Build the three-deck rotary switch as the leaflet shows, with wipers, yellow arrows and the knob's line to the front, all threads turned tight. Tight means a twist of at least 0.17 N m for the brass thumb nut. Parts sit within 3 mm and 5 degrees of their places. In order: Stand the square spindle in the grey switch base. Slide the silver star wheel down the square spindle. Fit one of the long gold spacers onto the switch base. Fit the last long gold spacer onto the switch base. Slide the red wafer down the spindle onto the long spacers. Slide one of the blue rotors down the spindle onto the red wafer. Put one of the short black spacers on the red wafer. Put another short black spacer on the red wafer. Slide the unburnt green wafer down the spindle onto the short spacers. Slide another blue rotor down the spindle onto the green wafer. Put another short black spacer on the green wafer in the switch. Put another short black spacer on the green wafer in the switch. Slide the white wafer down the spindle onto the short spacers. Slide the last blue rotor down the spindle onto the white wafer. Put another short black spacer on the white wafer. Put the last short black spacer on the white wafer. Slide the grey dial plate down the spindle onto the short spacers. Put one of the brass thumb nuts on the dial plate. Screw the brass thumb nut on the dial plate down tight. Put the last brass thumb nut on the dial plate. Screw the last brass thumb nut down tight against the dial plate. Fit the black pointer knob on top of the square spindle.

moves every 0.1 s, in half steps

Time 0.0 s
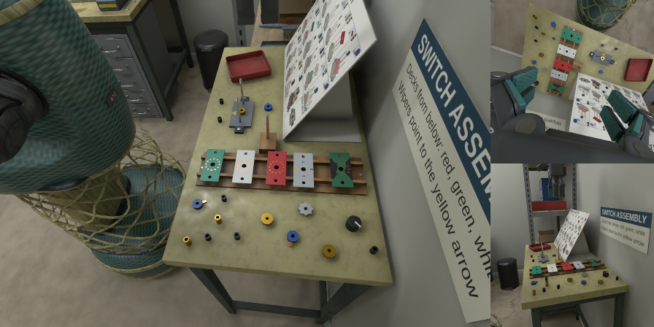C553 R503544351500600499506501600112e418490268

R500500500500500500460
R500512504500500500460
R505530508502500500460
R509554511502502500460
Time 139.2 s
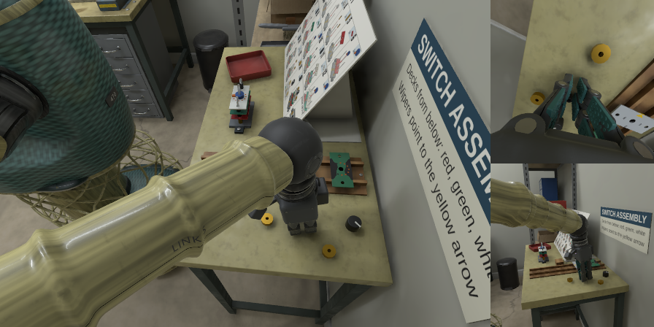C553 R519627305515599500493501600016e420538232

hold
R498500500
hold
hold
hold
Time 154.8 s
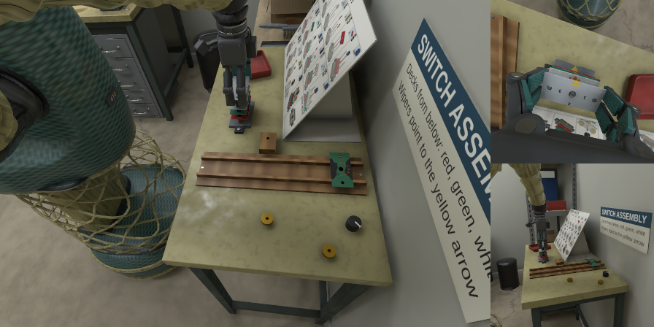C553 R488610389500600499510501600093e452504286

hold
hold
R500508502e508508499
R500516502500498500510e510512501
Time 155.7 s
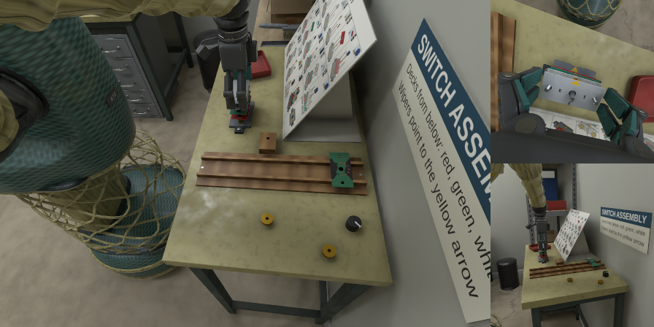C553 R488612389500600499509501600102e453505286

R498478500
R500454498500498500460
R501432490500492500460e473488477
R505424475500482500460e470496461
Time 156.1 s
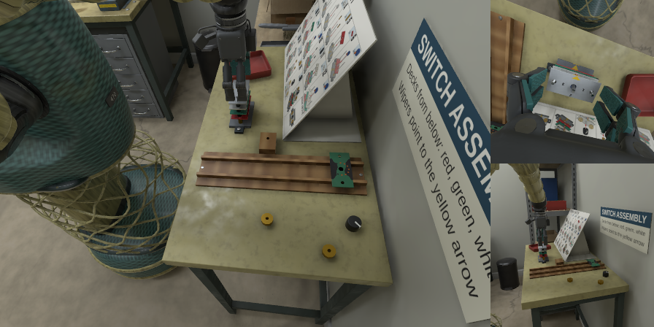C553 R488603388500600499506501600081e450503283

R510448445500468500460e469516439
R515484418500454500480e473540418
R518510403500446500500e476558410
R517520402500442500500e474562412
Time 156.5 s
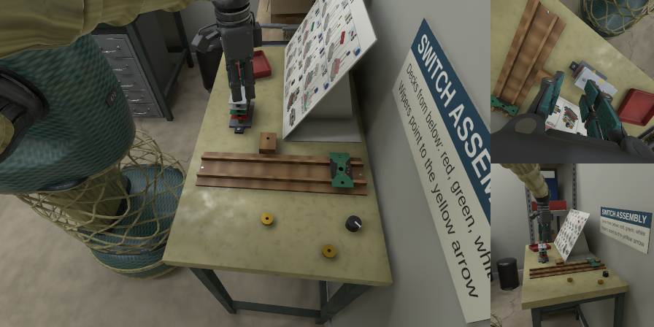C553 R491597372500600499474501597039e443511267

R518522405498436500500e471560419
R518522405498434500500e470562425
R518524403498432500500e466564427
R518524403498430500500e462562432
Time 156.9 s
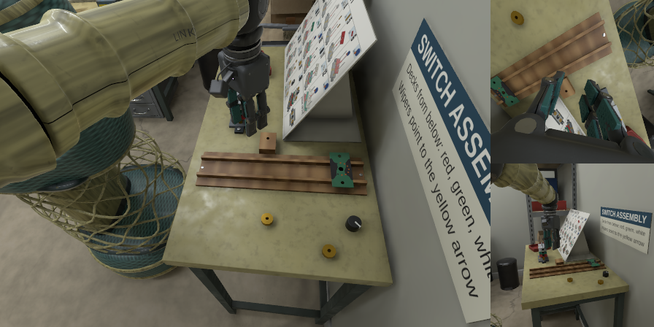C553 R495601354500600499436500577039e436525249

R516524406498432500500e459558438
R518524405500434500500e455556441
R518524403500436500500e454554445
R518526405498440500500e457550452
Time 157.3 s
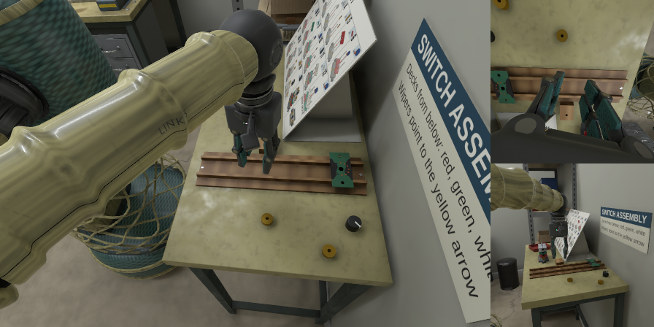C553 R498607332500600500406500535039e426538235

R516532412498448498500e457546458
R513540420498454498500e464544466
R508540447498468500500e479534478
R506536477498482500500
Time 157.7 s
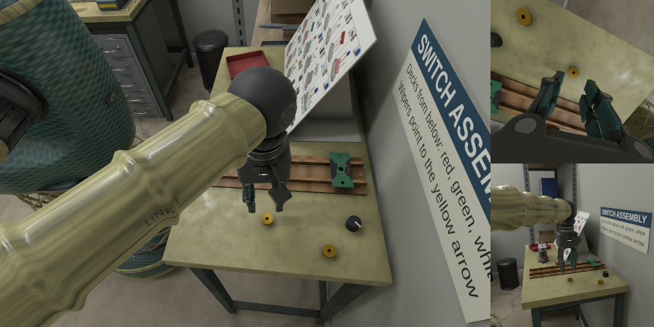C553 R502615313499600499400499496039e418547228

R504522496
R500508502
R498502502
hold
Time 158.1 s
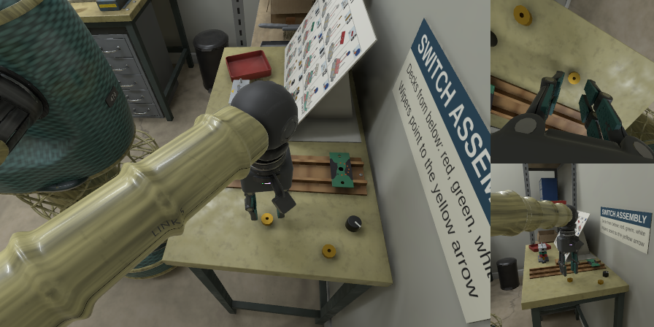C553 R502619312500600499400499493039e419548228

hold
R500498502
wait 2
R499516506
R499532510
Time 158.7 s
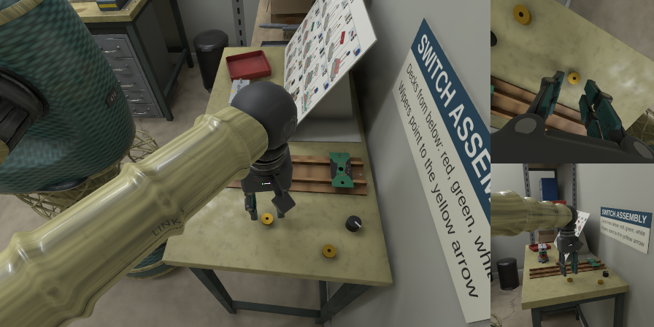C553 R502620312500600498400500493039e419549228

R501536508
R500530502
R498518500
hold
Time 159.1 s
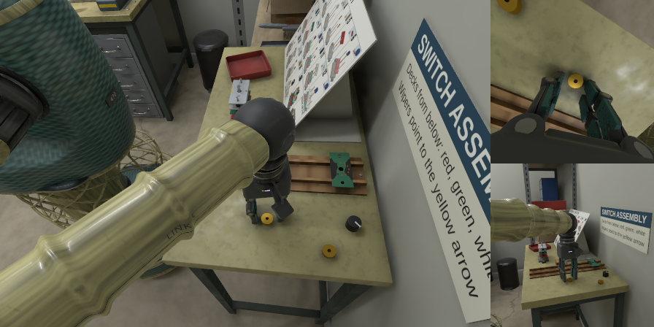C553 R502627313500600498400499493039e421550228

R500500502
R500500502500500500478
hold
R500498500
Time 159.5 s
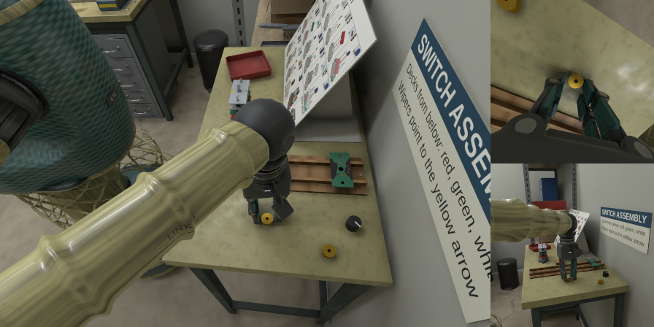C553 R502627313500600499400499493024e421550228

hold
hold
R500500500500500500492
hold
hold
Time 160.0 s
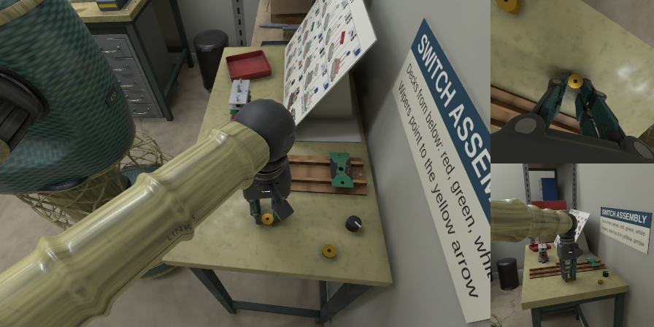C553 R502627313500600499400499493024e421550228

hold
R500476502
R499450506500496500500e494492499
R495432525500482500500
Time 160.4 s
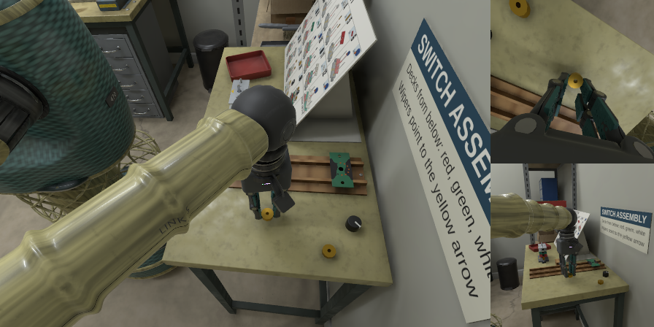C553 R502620314500600499400500490024e420549228

R489428545500468500500
R486438572500456500500
R482456591500448500500e547466539
R481470599500442502500e555472542
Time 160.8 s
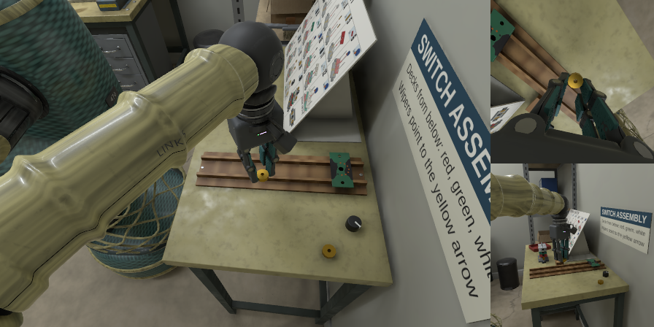C553 R499608328500600498408500461024e426541234

R479478601500438502500e557474546
R479478601502434500500e556474550
R479478601502432500500e556476552
R479478599502430502500e559480558
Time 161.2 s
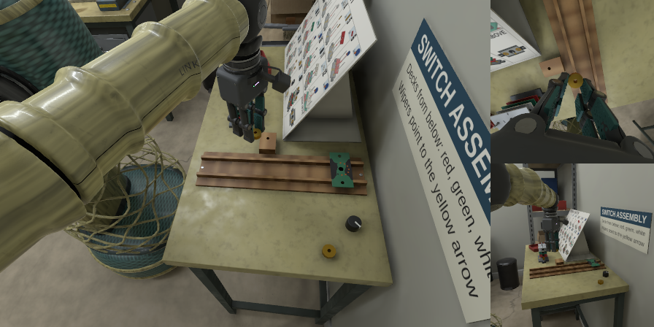C553 R494603350500600498438499422024e439535245

R479480601500430502500e561480564
R481480601500434502500e559482564
R481478601502436500500e558484566
R479478601502438500500e554484569
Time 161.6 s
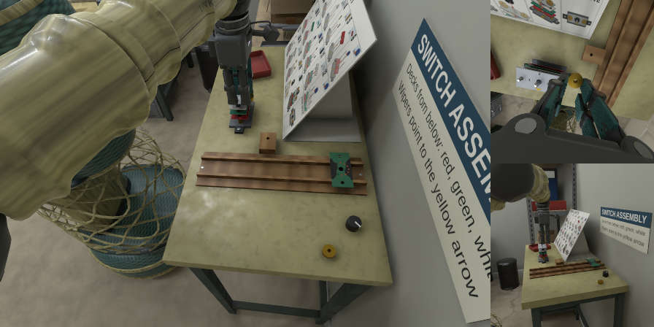C553 R490598375500600498490498400024e452531260

R479480599502440502500e554486572
R479490599502446502500e555492576
R482502593502456500500e551498575
R487518562502470500500
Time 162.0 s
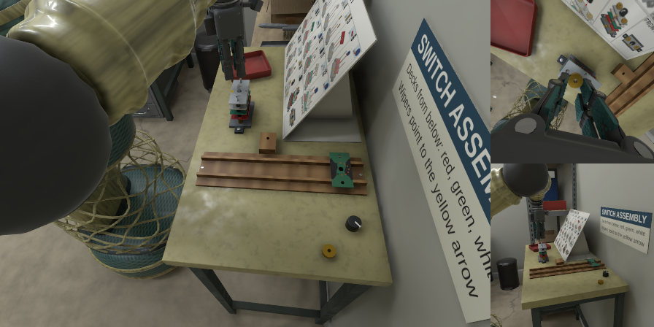C553 R486597393500600498525498403024e464528277

R495528527502484500500
R499522506502494500500
R500510502
hold
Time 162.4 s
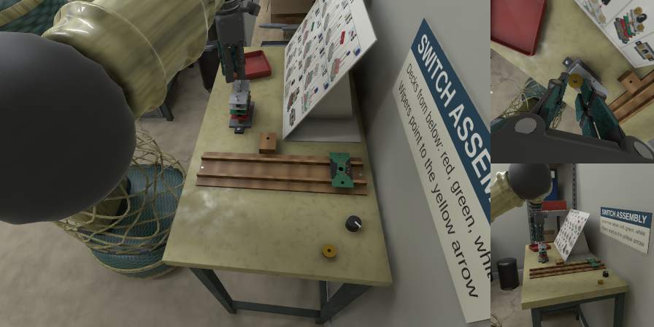C553 R485601397500600499533499406024e466530280

R500502500
hold
hold
R498502500
R498506500
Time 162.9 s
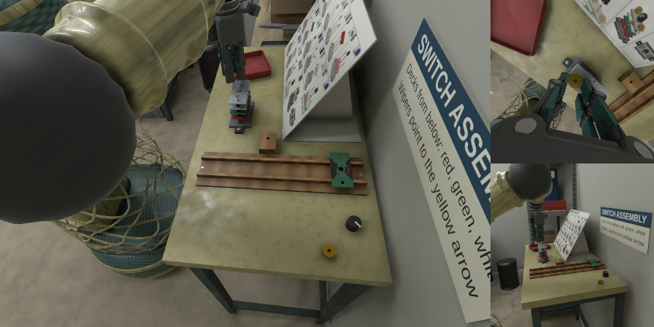C553 R485601397500600499533499405024e467530280

R498508500
R498508500
R500510500
R500512500
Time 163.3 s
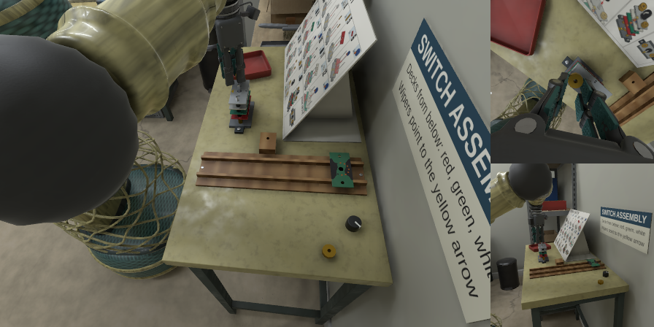C553 R485603397500600499532499405024e467531280

R500510502
hold
R500498502
hold
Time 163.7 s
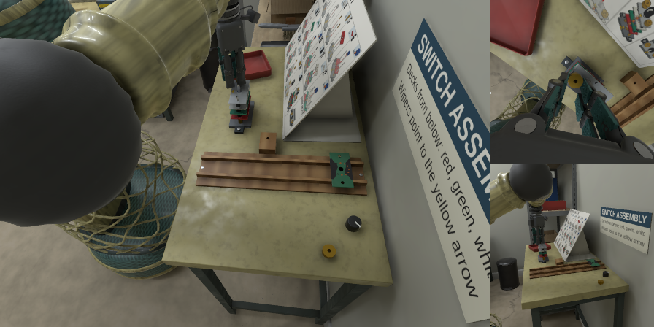C553 R485605397500600499532499405024e467531280

R500498502500506500490
R499498508500542500500e499486510
R500498514500582500500e496472519
R502500518500600500500e493460525
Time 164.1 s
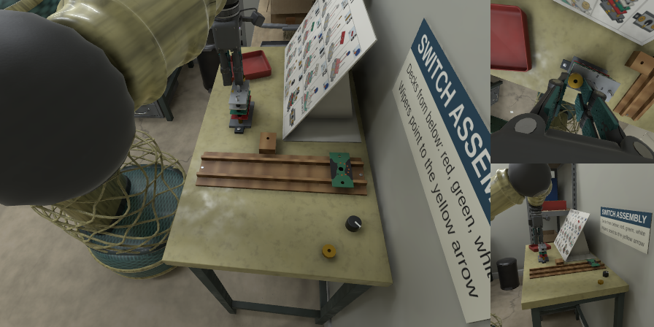C553 R484605399499600499492499400024e467528282

R504500518500604498500e489454527
R508500517498606498500e487452530
R512500515498608500500e485452532
R513498513500608500500e483452530
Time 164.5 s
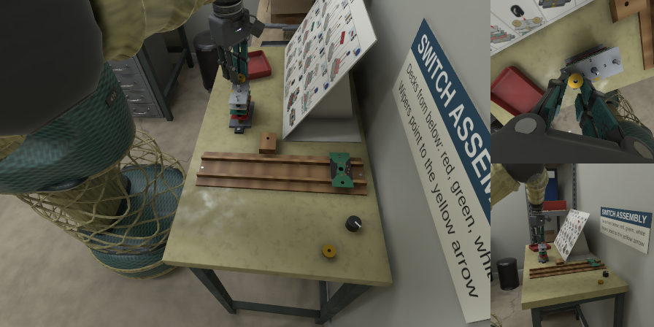C553 R486605402499600499422499438024e464518288

R515500510498610498500e481450530
R517500508498610498500e479448532
R519500504498610498500e475448531
R518498500500612498500e471446531
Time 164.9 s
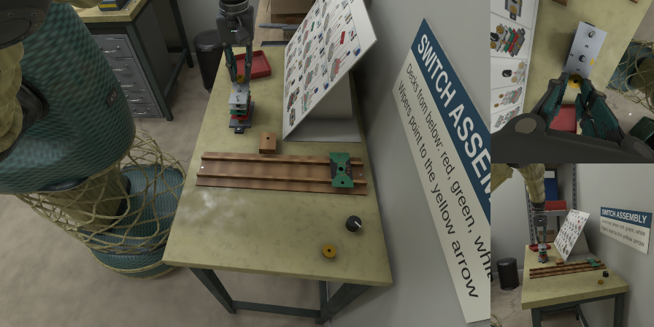C553 R489605402499600499400499506024e460508294

R518498496500614498500e467444532
R515500494498616498500e466442536
R513500491498618498500e460440539
R511500489498618498500e454438541
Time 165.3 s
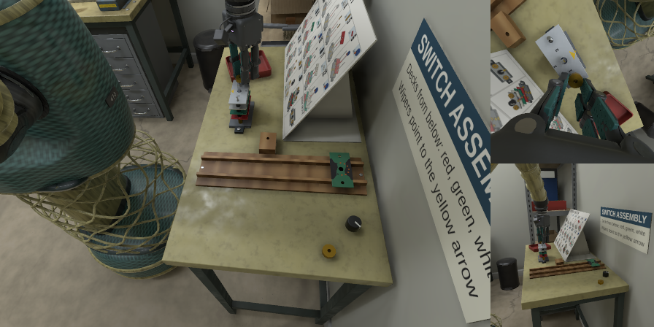C553 R492605401499600499441500581024e452496301

R507500487498616498500e451436548
R502500486498618498500e448434554
R498500486498618498500e444434560
R497500488498606498500e447442562
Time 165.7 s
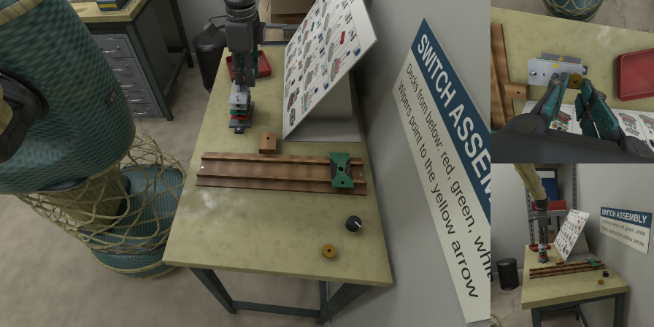C553 R493605397500600500526500597024e441482311

R497500494498564500500e468466542
R500500502498512500510
R503500512498450500506e526524479
R502500520500402500500e549550452
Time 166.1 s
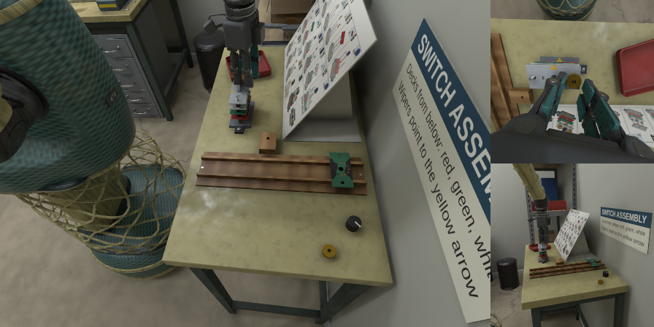C553 R493605397500600499526501597030e440481313

R502500518500384502500e554560446
R498500514500384500500e553562450
R494500515500384500500e547562455
R490500515500384500500e544560461
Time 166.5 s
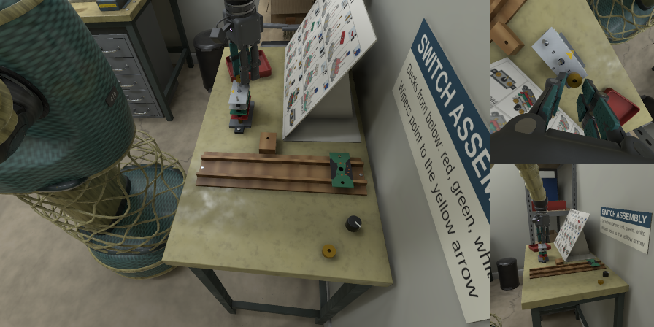C553 R492605401500600498441501581030e451494302

R487502511500384502500e540558463
R487500507500384502500e536556466
R485500506502386502500e531554466
R484500504502388500500e527552469
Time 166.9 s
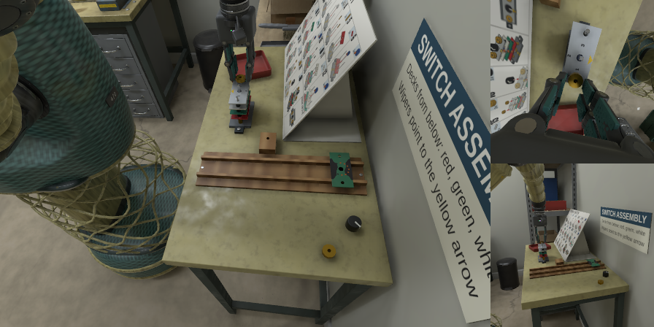C553 R489605402500600499400500507030e459506295

R484500500500388500500e525552471
R483500496500388500500e523552471
R485502492500390502500e521550470
R489502489500394502500e517548472
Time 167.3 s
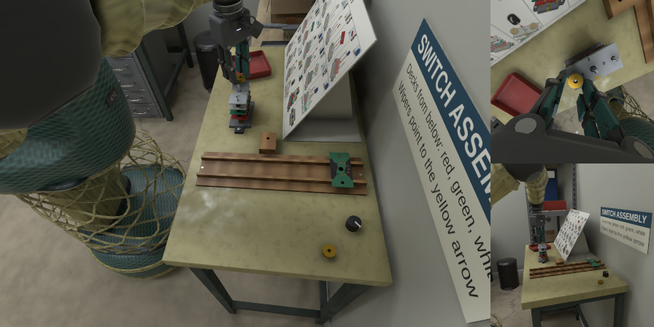C553 R486605401500600499429499430030e464517288

R491500489500396502500e515548472
R493500487500394500500e513546472
R496500486500396500500e511542475
R498500486500398502500e512544477
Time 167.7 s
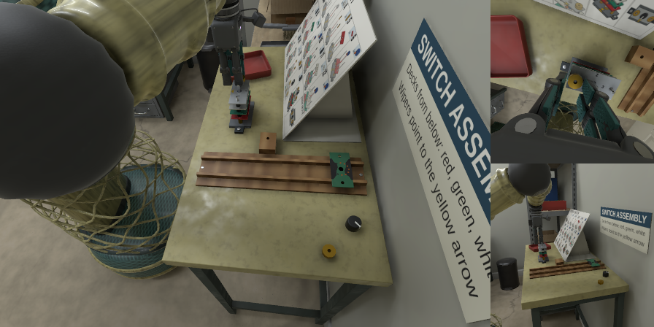C553 R485605399500600499491499400030e467527283

R501500488500412502500e508538479
R501502492500450500500
R500500502500498500484
R499500510500550500500e497480510
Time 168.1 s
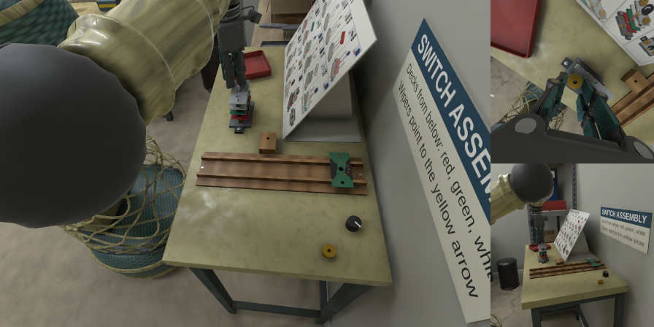C553 R485605397500600499523499403024e468532280

R500500514500586500500e492464519
R500500516500602500500e490458523
R504500516498604500500e489456525
R506500515498606498500e489454529
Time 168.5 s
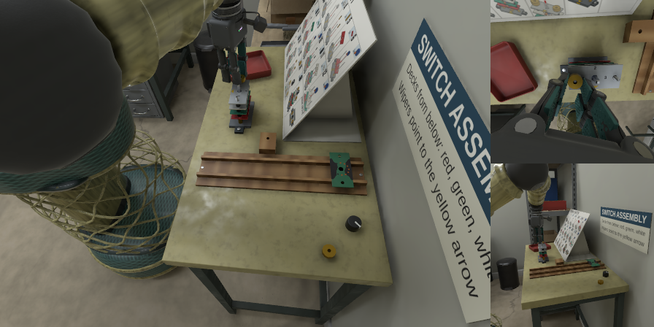C553 R485605400499600499450499414024e466523285

R510500515500606498500e485452528
R511500513500608500500e483450528
R513500511500610500500e481450530
R515500508500610498500e479450530
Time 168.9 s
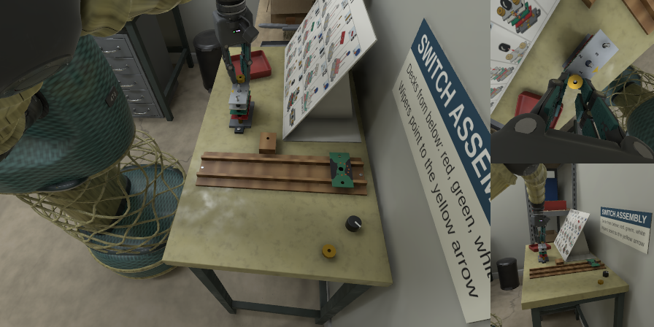C553 R488605402499600499402499479024e462513291

R517500504498610498500e477450531
R516500502498610498500e473448531
R516500498500614498500e467444532
R515500494500616498500e464442534
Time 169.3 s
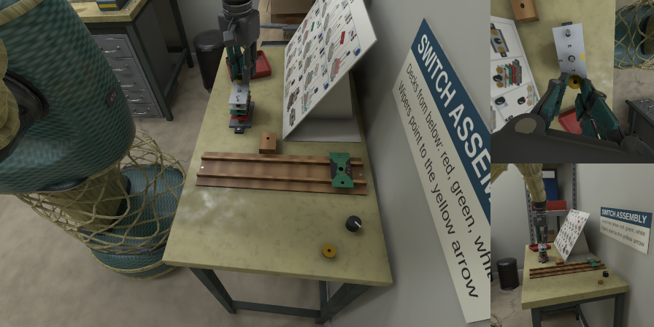C553 R491605401499600499414500551024e456502297

R513500493500618498500e460440537
R509500491498618498500e456440541
R507500489498616498500e453438547
R503500488498616498500e449436552
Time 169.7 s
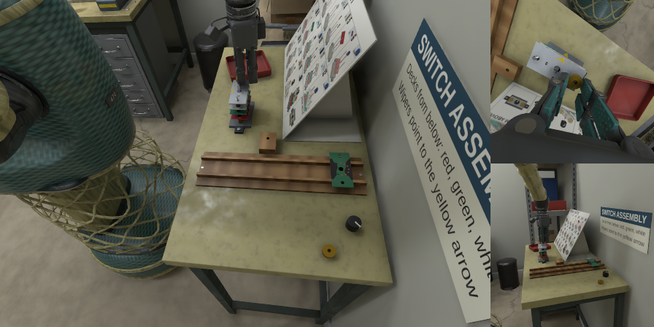C553 R493605398499600499497501600024e447490305

R499500488498618498500e444434560
R499500490498598498500e450446558
R500500496498554498500e472470537
R502500504498498498510
